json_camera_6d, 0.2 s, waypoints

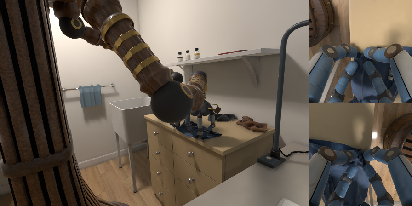R 237 159 810, 7 98 18, -96 2 27, 26, tips 0 -22 179, 22 0 179, 0 23 179, -23 0 179. L 147 136 969, 7 98 18, 26 -19 95, 25, tips 0 22 179, 23 0 179, 0 -22 179, -23 0 179. Base. Camera 494, -7 -98 -18
{"right": {"position": [0.237, 0.159, 0.810], "rotation": [-0.261, 0.193, -0.946, -0.963, 0.022, 0.270], "gripper": 0.026, "thumb": [0.000, -0.022, 0.179], "index": [0.022, 0.000, 0.179], "middle": [0.000, 0.023, 0.179], "ring": [-0.023, 0.000, 0.179]}, "left": {"position": [0.147, 0.136, 0.969], "rotation": [-0.962, 0.020, 0.271, 0.262, -0.190, 0.946], "gripper": 0.025, "thumb": [0.000, 0.022, 0.179], "index": [0.023, 0.000, 0.179], "middle": [0.000, -0.022, 0.179], "ring": [-0.023, 0.000, 0.179]}, "base": [0.000, 0.000, 0.000]}

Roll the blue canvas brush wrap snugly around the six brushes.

{"right": {"position": [0.237, 0.155, 0.809], "rotation": [-0.260, 0.203, -0.944, -0.962, 0.025, 0.271], "gripper": 0.026, "thumb": [0.000, -0.022, 0.179], "index": [0.023, 0.000, 0.179], "middle": [0.000, 0.023, 0.179], "ring": [-0.023, 0.000, 0.179]}, "left": {"position": [0.147, 0.132, 0.969], "rotation": [-0.962, 0.029, 0.272, 0.261, -0.197, 0.945], "gripper": 0.025, "thumb": [0.000, 0.022, 0.179], "index": [0.022, 0.000, 0.179], "middle": [0.000, -0.023, 0.179], "ring": [-0.023, 0.000, 0.179]}, "base": [0.001, 0.000, 0.000]}
